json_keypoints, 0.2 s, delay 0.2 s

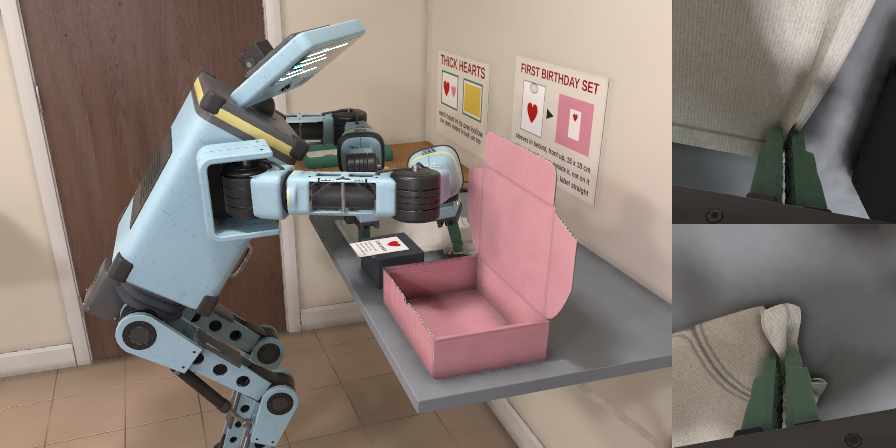R 584 -159 17, 23 -15 -96, -51 -86 1, 5. L 362 -104 14, 1 -1 -100, 0 -100 1, 4. Base. Camera -31 -1507 672, 21 90 -37, 97 -24 -4
{"right": {"points": [556.4, -141.4, 132.1, 590.2, -148.4, 16.5, 577.6, -169.9, 16.8]}, "left": {"points": [360.8, -103.5, 134.4, 362.3, -116.6, 14.5, 362.3, -92.1, 14.3]}, "base": [0.0, 0.0, 0.000]}

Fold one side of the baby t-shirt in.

{"right": {"points": [557.5, -137.4, 138.0, 591.1, -144.9, 22.2, 578.0, -168.1, 23.0]}, "left": {"points": [360.6, -98.5, 136.3, 361.8, -115.6, 16.9, 361.8, -89.7, 16.0]}, "base": [-0.1, 0.1, 0.000]}
